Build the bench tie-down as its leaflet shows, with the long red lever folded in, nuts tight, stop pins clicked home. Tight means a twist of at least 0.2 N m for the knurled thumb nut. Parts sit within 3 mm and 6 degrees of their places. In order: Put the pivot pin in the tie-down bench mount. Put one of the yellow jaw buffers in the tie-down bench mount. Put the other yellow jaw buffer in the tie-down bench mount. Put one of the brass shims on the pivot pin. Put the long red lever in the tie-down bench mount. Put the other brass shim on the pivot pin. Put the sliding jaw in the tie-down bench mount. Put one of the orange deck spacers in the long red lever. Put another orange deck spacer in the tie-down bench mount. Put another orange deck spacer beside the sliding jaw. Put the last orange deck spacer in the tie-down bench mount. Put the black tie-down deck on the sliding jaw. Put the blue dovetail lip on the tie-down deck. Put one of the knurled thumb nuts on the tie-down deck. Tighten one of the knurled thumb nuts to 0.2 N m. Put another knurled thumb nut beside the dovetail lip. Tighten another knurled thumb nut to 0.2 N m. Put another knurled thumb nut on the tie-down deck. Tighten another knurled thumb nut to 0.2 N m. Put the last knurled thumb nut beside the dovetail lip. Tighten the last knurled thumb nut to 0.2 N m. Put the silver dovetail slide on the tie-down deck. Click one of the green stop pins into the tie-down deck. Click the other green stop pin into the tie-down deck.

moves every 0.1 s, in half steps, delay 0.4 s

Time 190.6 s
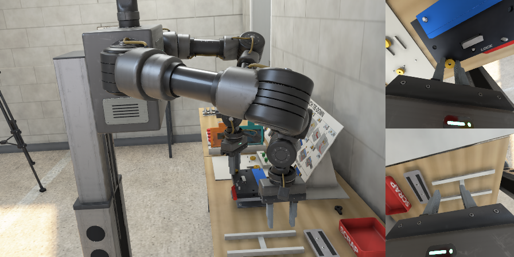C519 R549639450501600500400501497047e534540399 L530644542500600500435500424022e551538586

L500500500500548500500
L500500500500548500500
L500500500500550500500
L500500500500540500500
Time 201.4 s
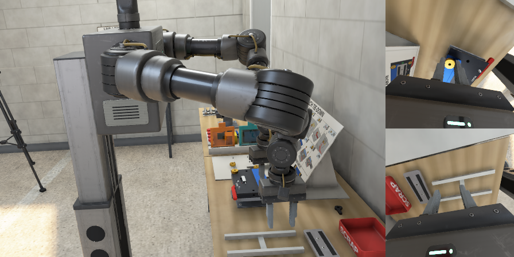C519 R550639450501600500400501497047e534541399 L553641512500600500400500493022e549534561

L500500500500618500500
L500500502500618500500
L500500502500610500500
L500500502500572500500
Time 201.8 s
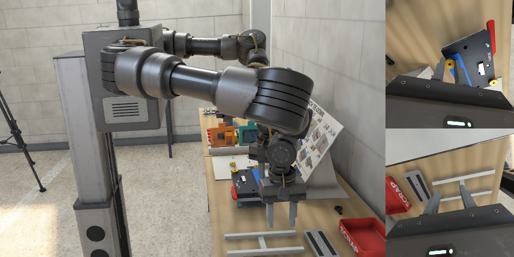C519 R550639450501600500400501497047e534540399 L553641512500600500426500567022e549534561

hold
L500500500500506500500
hold
hold
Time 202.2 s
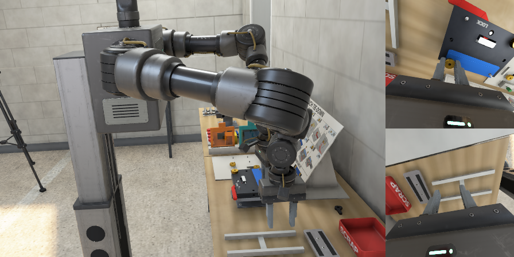C519 R549639450501600500400501497047e534540399 L553641512500600500494500600022e548530558

L500500500500500500510
L500500500500500500509
hold
hold
L500500500500476500500
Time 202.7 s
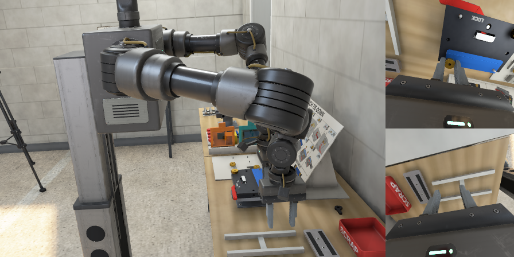C519 R549639450501600500400501497047e534540399 L553641512500600500500500600022e548529557

L500500500500434500500
L500500500500402500500
L500500500500390500500
L500500502500388500500
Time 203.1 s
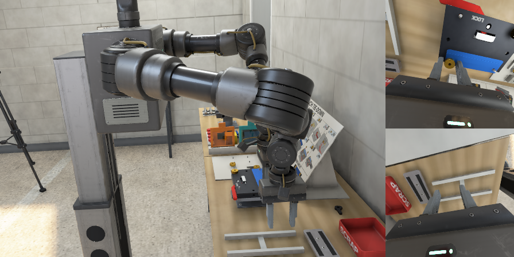C519 R550639450501600500400501497047e534540399 L553641512500600500500500600031e548529557

L500500500500388500500
L500500500500386500500
L500500500500386500500
L500500500500388500500
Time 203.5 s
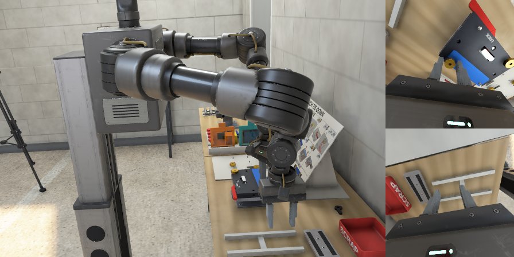C519 R550639450501600500400501497047e534540399 L553641512500600500446500584031e549534560

L500502500500388500500
L500500500500386500500
L500500500500386500500
L500500500502388500500e497516505
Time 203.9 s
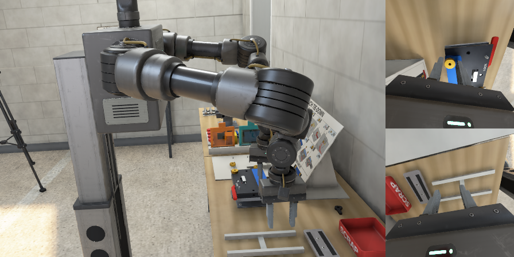C519 R549639450501600500400501497047e534540399 L553641512500600500402500521031e549540564

L500500502502388500500e499504502
L500500500500388500500e501494496
L498500500500386500500
L498500500500386500500e500500500
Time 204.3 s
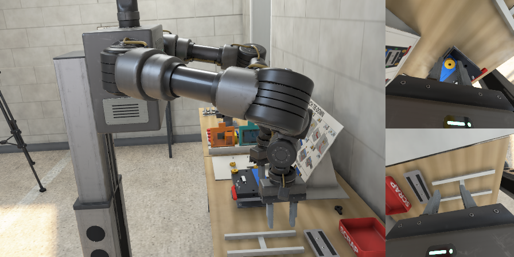C519 R550639450501600500400501497047e534540399 L553641512500600500416499445031e549547567

L499500502500386500500e500500502
L500500500500388500500e501492496
L500500500500388500500
L500498500502388500500e500496498
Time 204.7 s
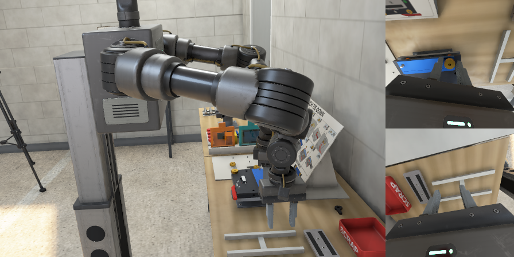C519 R549640449501600500400501497047e534540399 L553641512500600500479500402031e549547567

L500500500500386500500e500500500
L500500500500386500500e501492496
L498500500500386500500
L498498500500386500500e500500500
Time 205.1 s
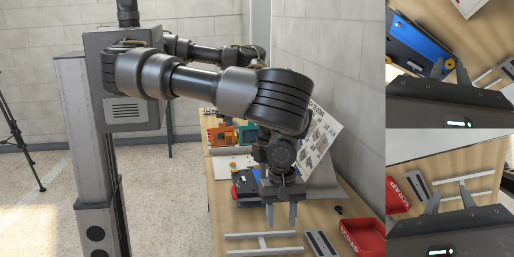C519 R550639450501600500400501497047e534540399 L553641512500600500554500416031e549548567

L500500500500386500500e500502498
L500500500500388500500e501492496
L500500500500388502500
L500500500500410500500e500498500
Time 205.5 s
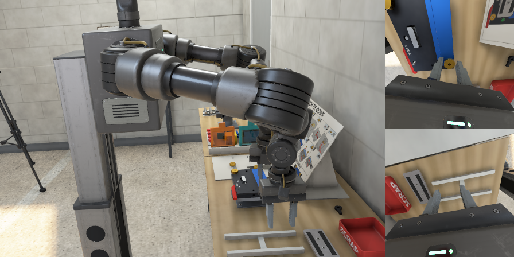C519 R549639450501600500400501497047e534540399 L553641512500600500598500479031e549547567

L500500502500450500500
hold
hold
hold
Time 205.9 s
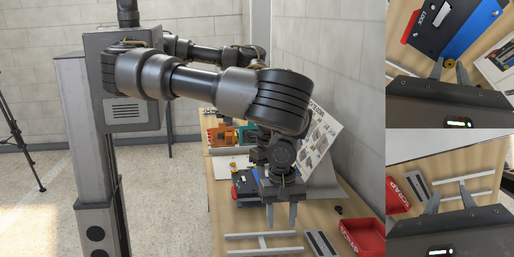C519 R549640450501600500400501497047e534540399 L553641512500600500584500554031e549548567

L500500500500502500469
hold
hold
hold
hold
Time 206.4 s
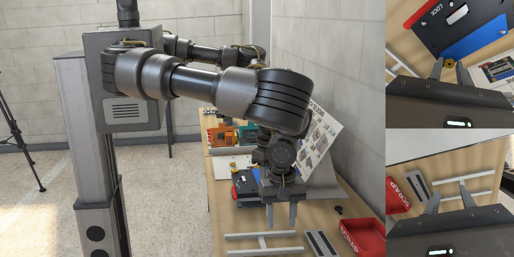C519 R549639450501600500400501497047e534540399 L553641512500600500571500571031e549547567

hold
L500500500500522500500
L500500500500562500500
L500500500500596500500
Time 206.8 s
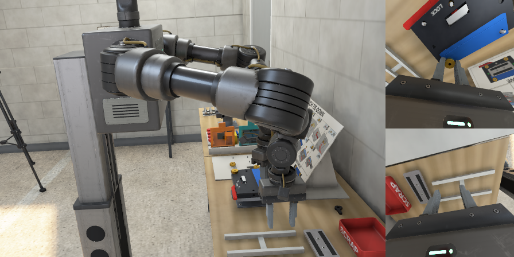C519 R549639449501600500400501497047e534540399 L553641512500600500571500570022e549547567

L500500500500608500500
L500500500500610500500e501468487
L500500500500610500500
L500500500500610500500
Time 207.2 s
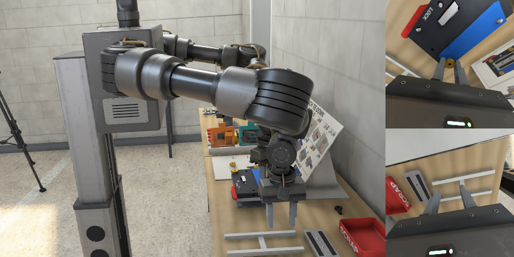C519 R549639450501600500400501497047e534540399 L553641512500600500587500549022e549546566

L500500500500610500500e499468486
L500500500500610500500
L500500500500610500500e499482488
L500500502500610500500
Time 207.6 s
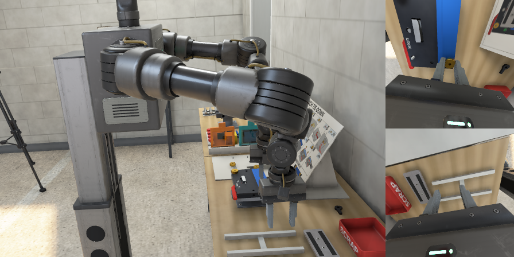C519 R549639450501600500400501497047e534540399 L553641512500600500597500475022e549540564

L500500500500610500500e500498498
L500500500500610500500e499502504
L500500500500610500500e500502500
L500500500500610500500e500502500
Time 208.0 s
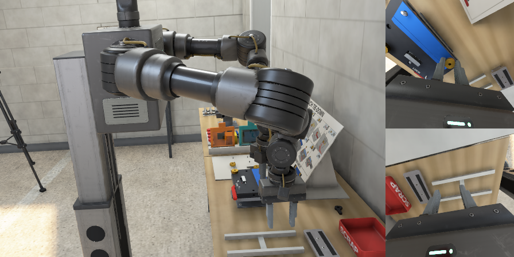C519 R549639450501600500400501497047e534540399 L553641512500600500553500415022e549535561

L500500500500610500500e500500500
L500500500500610500500e500502502
L500500500500610500500
L500500500500610500500e500500500
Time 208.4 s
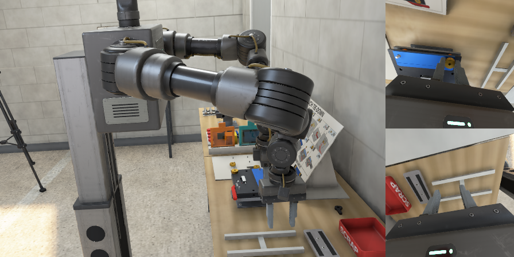C519 R550639450501600500400501497047e534540399 L553641512500600500480500402022e549535561

L500500500500610500500e500502500
L500500500500610500500e500504502
L500500500500612500500e500502500
L500500500500610500500e500500500
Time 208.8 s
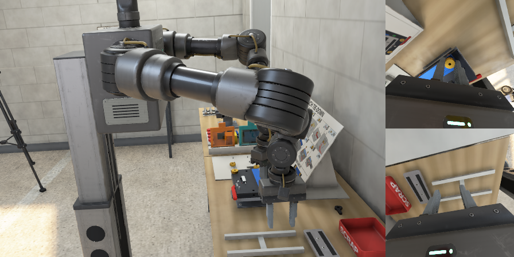C519 R550639450501600500400501497047e534540399 L553641512500600500418500443022e549534561

L500500500500610500500e500500500
L500500500500610500500e500500500
L500500500500610500500e500498498
L500500500500610500500
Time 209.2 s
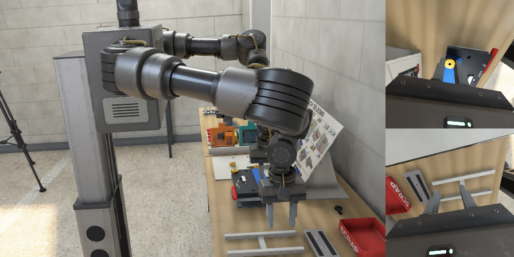C519 R549640450501600500400501497047e534540399 L553641512500600500401500515022e549535561

L500500500500612500500
L500500500500588500500
L500500500500548500500
hold
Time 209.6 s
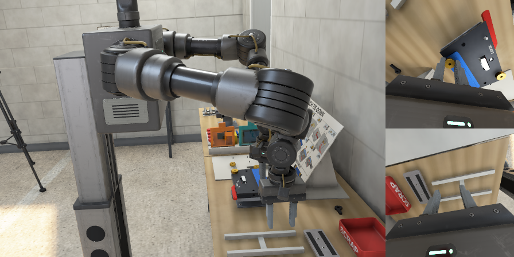C519 R549639450501600500400501497047e534541399 L553641512500600500439500579022e549534561

hold
hold
L500500500500500500510
L500500500500500500509
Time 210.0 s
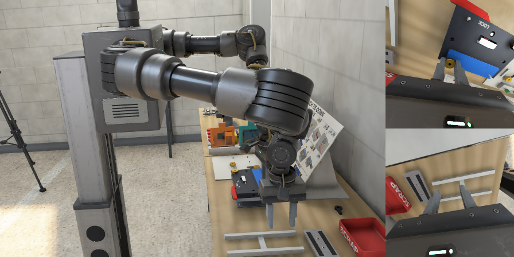C519 R549640449501600500400501497047e534540399 L553641512500600500484500599022e548531558

hold
hold
L498500500500476500500
L498500500500434500500
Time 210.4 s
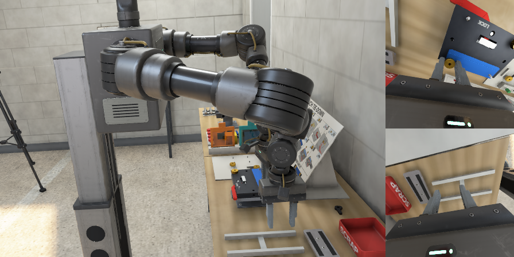C519 R549639450501600500400501497047e534540399 L553641512500600500484500599032e548530558

L500500500500402500500
L500500502500388500500
L500500502500386500500
L500500500500386500500
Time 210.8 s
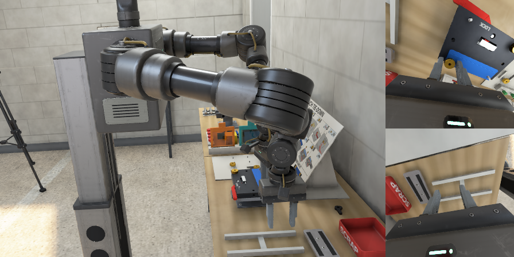C519 R549639450501600500400501497047e534540399 L553641512500600500474500596031e548531558

L500500500500386500500
L500500500500388500500
L500500500500386500500
L500500500500386500500
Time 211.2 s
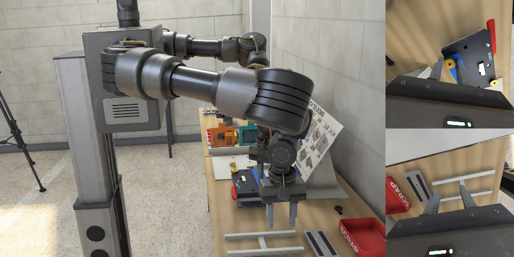C519 R550639450501600500400501497047e534540399 L553641512500600500414500552031e549537563

L500500500502386500500
L500500500502388500500e497520505
L498500500500386500500e499510504
L498500500500386500500e500496502
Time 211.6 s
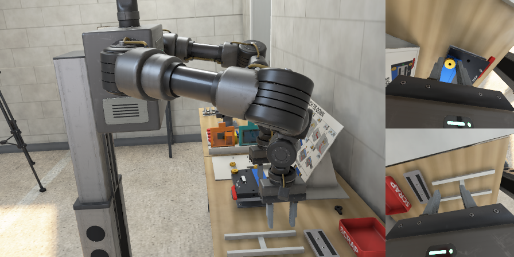C519 R550639450501600500400501497047e534540399 L553641512500600500403500476031e549543566

L500500500500388500500e500498500
L500500500500386500500e500498500
L500500500500386500500e500504500
L500500500500388500500e500500500
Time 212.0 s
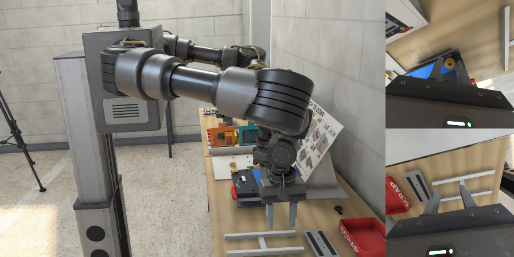C519 R550639449501600500400501497047e534540399 L553641512500600500448500414031e549548567

L500500500500386500500e500502500
L500500500500386500500e500496500
L498500500500386500500
L498498500500388500500e500500500
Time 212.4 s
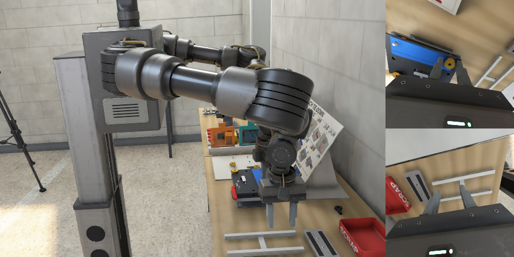C519 R549640450501600500400501497047e534540399 L553641512500600500524500403031e549548567

L498500500500386502500e500498500
L500498500500388500500e501490496
L500500500500386500500e500498500
L500500500500386500500e500500500
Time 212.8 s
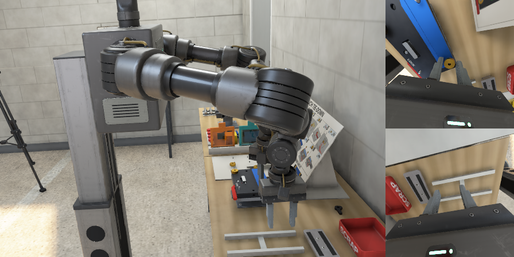C519 R550639450501600500400501497047e534540399 L553641512500600500586500448031e549548567

L500500500500386502500e500502498
L500500500500386502500e500498498
L500500500500410500500
L500500502500452500500
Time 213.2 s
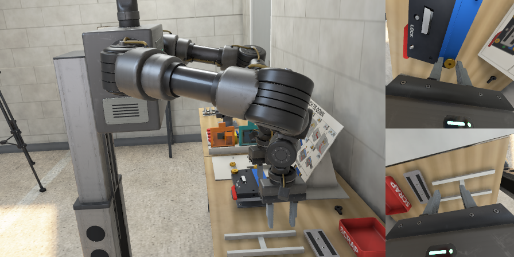C519 R550639449501600500400501497047e534540399 L553641512500600500597500524031e549547567

L500500502500484500500
hold
hold
L498500500500502500469
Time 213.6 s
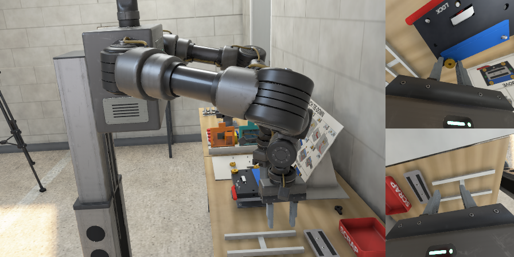C519 R550639450501600500400501497047e534540399 L553641512500600500561500580031e548548567

hold
L500500500
hold
hold
hold
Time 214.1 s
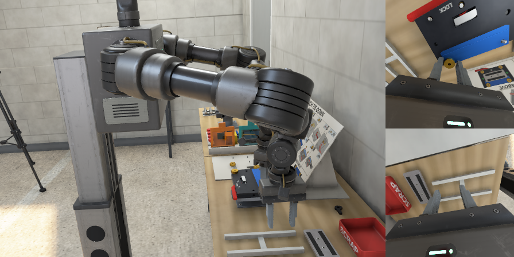C519 R550639450501600500400501497047e534540399 L553641512500600500558500581031e548548567

hold
hold
L500498500500506500500
L500498500500544500500
L500498500500584500500e504470489
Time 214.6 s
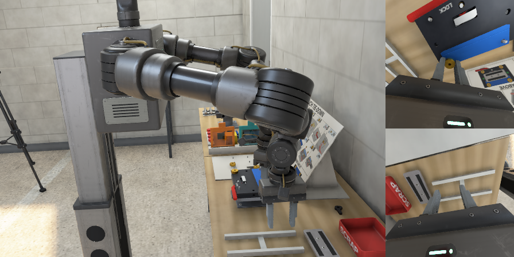C519 R550639450501600500400501497047e534540399 L553641512500600500559500581022e548548567

L500498500500608500500
L500498500500612500500
L500498500500614500500
L500498500500614500500e499466488
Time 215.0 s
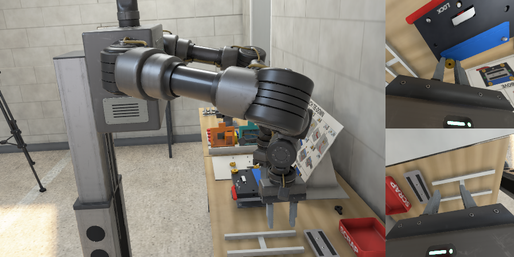C519 R550639450501600500400501497047e534540399 L553641512500600500567500574022e548548567

L500498500500612500500
L500498500500612500500e498464482
L500498500500614500500e499478488
L500498500500614500500
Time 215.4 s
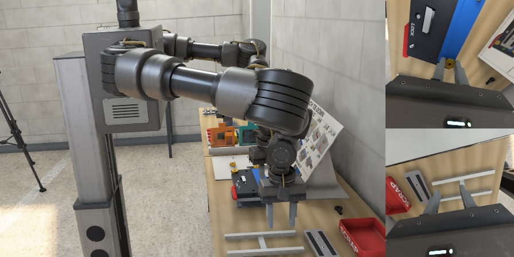C519 R549639450501600500400501497047e534541399 L553641512500600500600500507022e549542564

L500498500500614500500e500496498
L500498500500614500500e500500500
L500498500500612500500e500504502
L500498500500612500500e500498500
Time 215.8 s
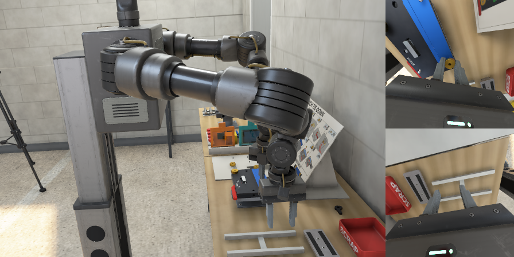C519 R549639450501600500400501497047e534540399 L553641512500600500576500435022e549536561

L500498500500614500500e500498500
L500498500500614500500e500498500
L500498500500614500500e500494498
L500498500500614500500e500498500
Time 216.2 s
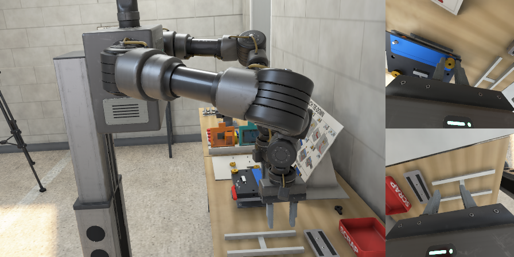C519 R549639450501600500400501497047e534541399 L553641512500600500507500400022e549535561

L500498500500614500500e501504504
L500498500500612500500
L500498500500614500500e500498500
L500498500500614500500e500500502
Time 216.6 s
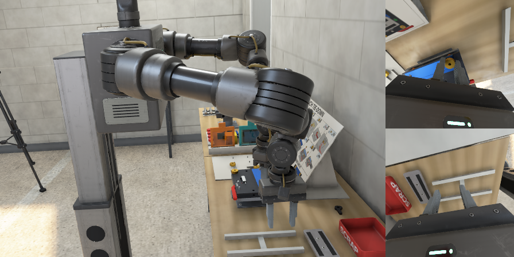C519 R550639450501600500400501497047e534540399 L553641512500600500434500425022e549535561

L500498500500614500500e501504504
L500498500500614500500e500502502
L500498500500614500500
L500498500500614500500
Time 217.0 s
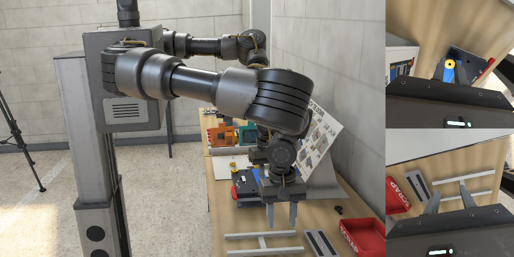C519 R550639450501600500400501497047e534541399 L553641512500600500400500493022e549534561

L500498500500614500500
L500498500500606500500
L500498500500570500500
hold
